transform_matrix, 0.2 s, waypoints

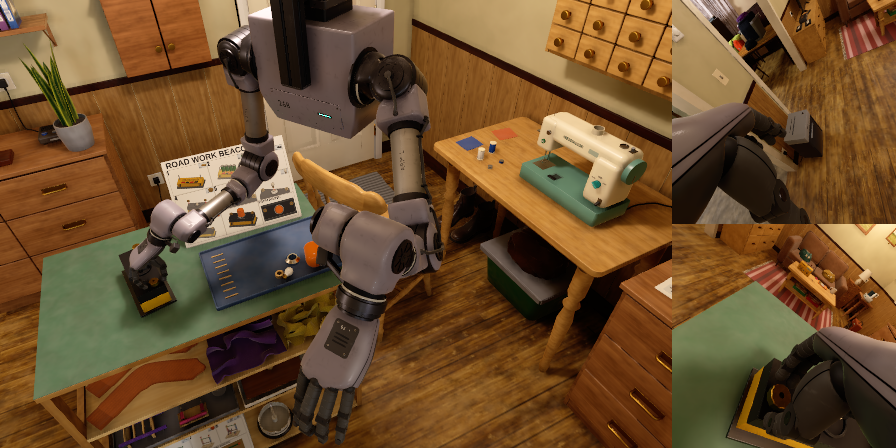R 438 -345 99, -1 -1 -100, 86 -52 -1, 38, tips 15 20 124, 23 73 126, 5 73 126, -11 41 64, -27 38 58. L 592 425 470, 0 0 -100, -100 0 0, 96, tips 15 12 123, 26 -105 124, 5 -106 125, -16 -106 122, -40 -102 103. Base. Camera 840 642 1050, -61 -46 -65, -57 82 -5
right matrix: 0.516 0.856 -0.012 0.438 0.856 -0.517 -0.006 -0.345 -0.011 -0.007 -1.000 0.099; gripper: 0.038; thumb: 0.015 0.020 0.124; index: 0.023 0.073 0.126; middle: 0.005 0.073 0.126; ring: -0.011 0.041 0.064; little: -0.027 0.038 0.058
left matrix: 0.000 -1.000 -0.001 0.592 -1.000 0.000 -0.001 0.425 0.001 0.001 -1.000 0.470; gripper: 0.096; thumb: 0.015 0.012 0.123; index: 0.026 -0.105 0.124; middle: 0.005 -0.106 0.125; ring: -0.016 -0.106 0.122; little: -0.040 -0.102 0.103
base: 0.000 0.000 0.000

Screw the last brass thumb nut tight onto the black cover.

right matrix: 0.080 0.997 -0.006 0.438 0.997 -0.080 0.002 -0.345 0.001 -0.006 -1.000 0.099; ring: -0.012 0.041 0.065; little: -0.027 0.038 0.059
left matrix: 0.000 -1.000 0.001 0.592 -1.000 0.000 -0.001 0.424 0.001 -0.001 -1.000 0.470
